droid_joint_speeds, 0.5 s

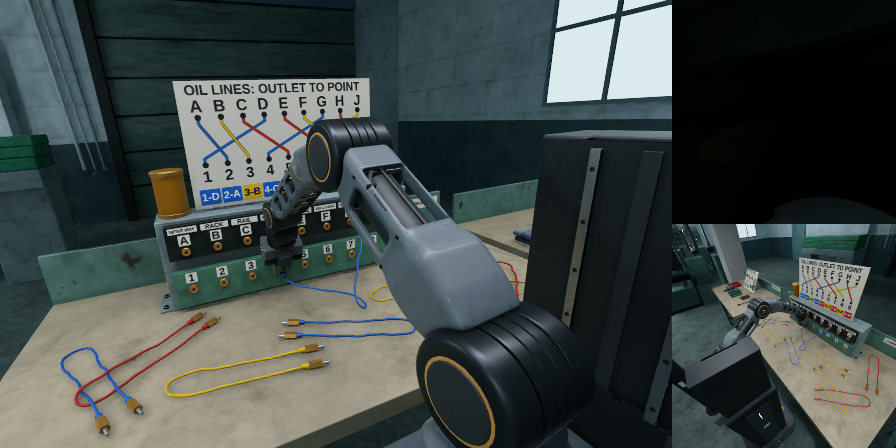R joints 85 47 76 -5 31 11, 103 -638 75, -1 -44 -90, -100 4 -1, 15. Torso joints 499. Base. Camera 293 177 452, -38 -87 -30, -91 42 -5

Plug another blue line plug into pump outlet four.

[0.00, 0.04, -0.07, 0.00, 0.04, -0.01, 0.69, 0.000, 0.000, 0.000, 0.000]
